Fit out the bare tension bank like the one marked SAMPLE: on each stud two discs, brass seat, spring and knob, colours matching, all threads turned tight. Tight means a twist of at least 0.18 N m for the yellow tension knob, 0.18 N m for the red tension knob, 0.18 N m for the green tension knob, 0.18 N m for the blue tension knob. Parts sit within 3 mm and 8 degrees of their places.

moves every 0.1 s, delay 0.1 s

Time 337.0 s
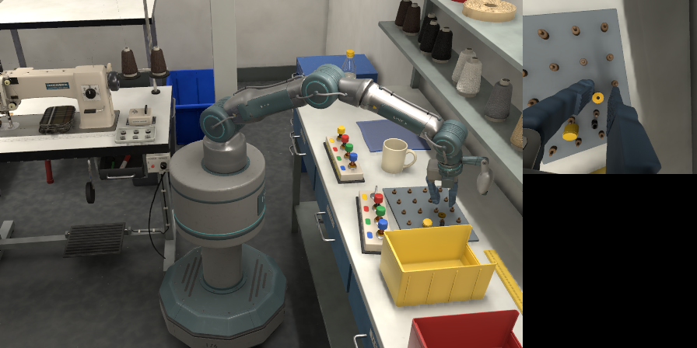C534 R647750572522596517595484472027e551672607

R496502501495468497500
R496500502496469497500
R497500502497474497500
R497501502498479498500
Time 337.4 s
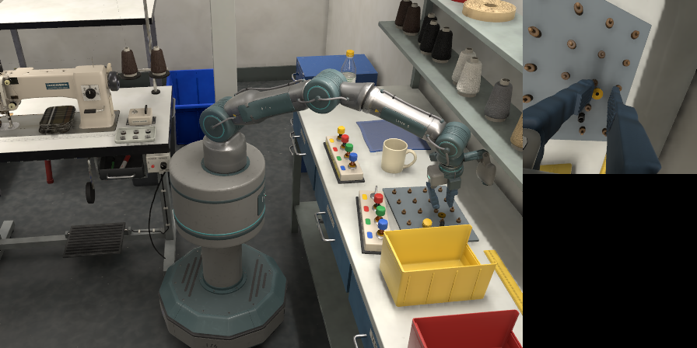C534 R646751572518596520597479516027e552675605

R498501502498486498500
R499500502499491499500
R498499501500494499500
hold
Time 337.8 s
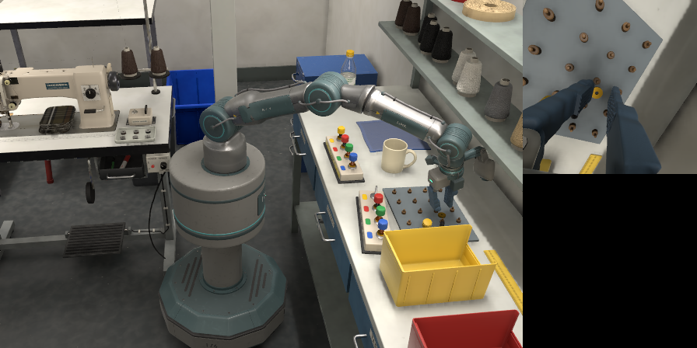C534 R646752573516596521592478531027e553676605

R498500501500499500500
R499500502
hold
hold
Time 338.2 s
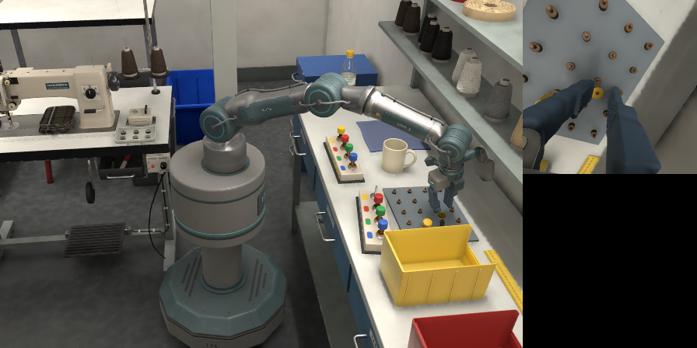C534 R646753573516596522592478532027e553677605

R499499501
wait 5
R498500501
R497503501
R497505501
R498506501
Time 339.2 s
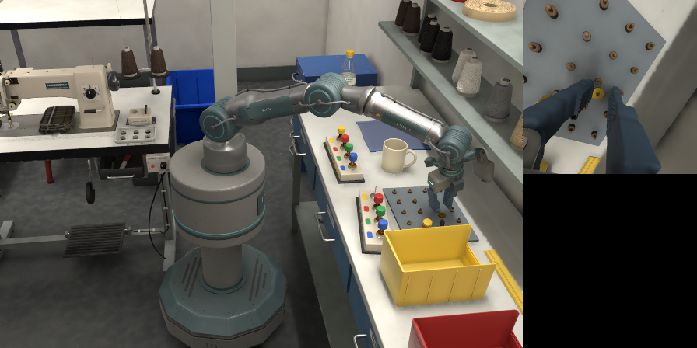C534 R645754573516596522592478532027e553676605

R499507502
R499509502
R499507501
R499505501
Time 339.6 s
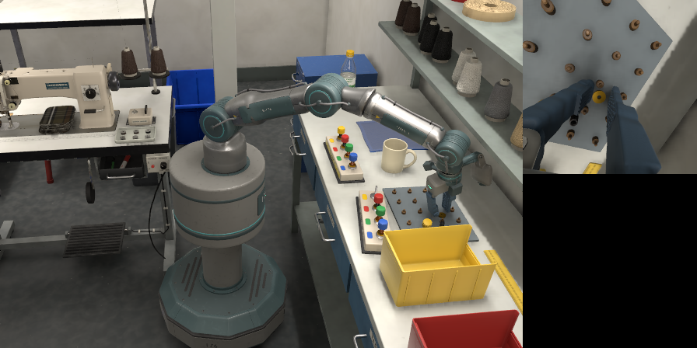C534 R645758573516596522592478532027e553677605

R499503501
R498503501499500500497
R498505501
R498506501
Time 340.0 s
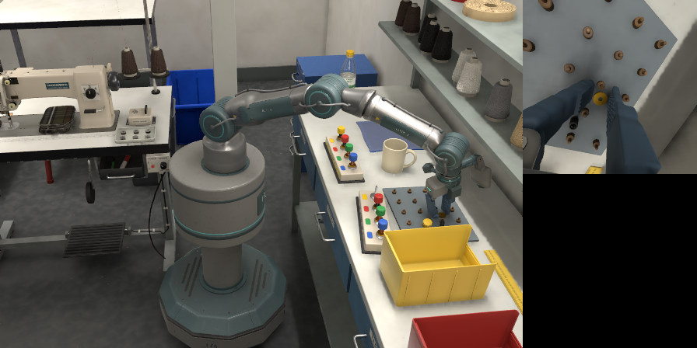C534 R645759572516597521592478532024e553677605

R499505501501499500496
R499505501
R500505501501500499494
hold
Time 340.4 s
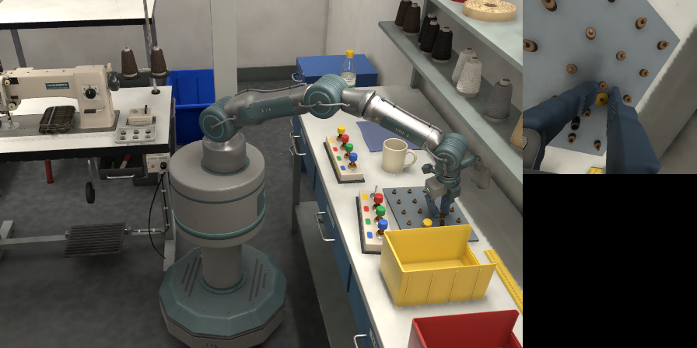C534 R644759572516596521592478533019e553677604

R500505502500500500500
hold
R500505502500500500510
R500505502500500500503
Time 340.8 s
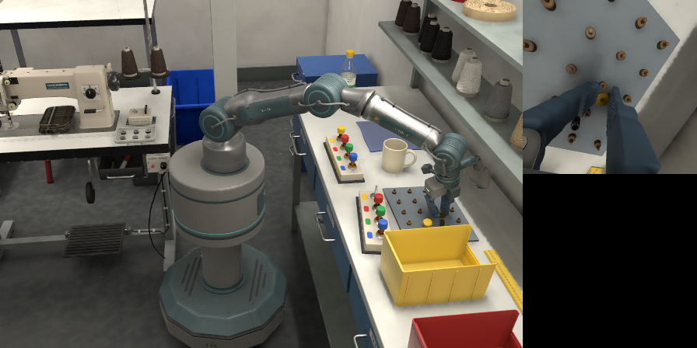C534 R644759572516596521592477532018e553677605

R499505502500497500500
R499505502501492501500
R498505502501489501500
R498505502501488500500
